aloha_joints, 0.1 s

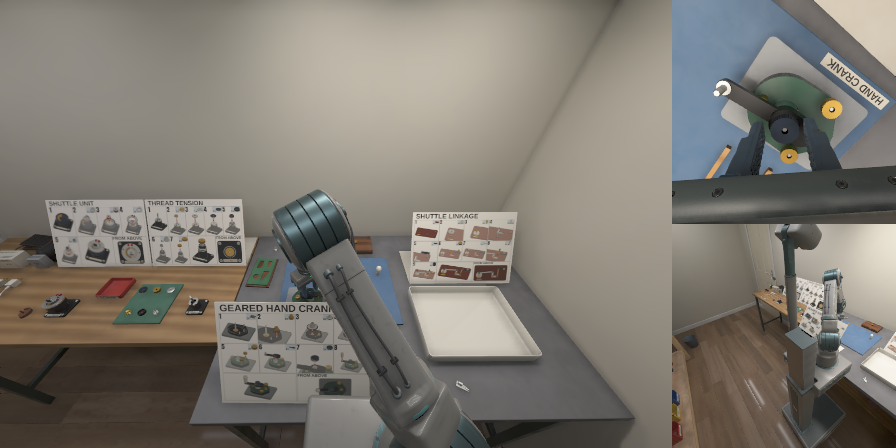R joints -46 42 -21 105 23 37 149, 495 256 93, 0 0 -100, -67 74 0, 38. Torso joints 615. Base. Camera 10 152 788, 78 1 -62, 2 -100 0
[-0.808, 0.730, -0.366, 1.837, 0.409, 0.644, 2.601, 0.34, 0.615, 0.000, 0.000, 0.000]

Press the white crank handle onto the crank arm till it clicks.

[-0.813, 0.710, -0.374, 1.839, 0.398, 0.662, 2.599, 0.34, 0.614, 0.000, 0.000, 0.000]
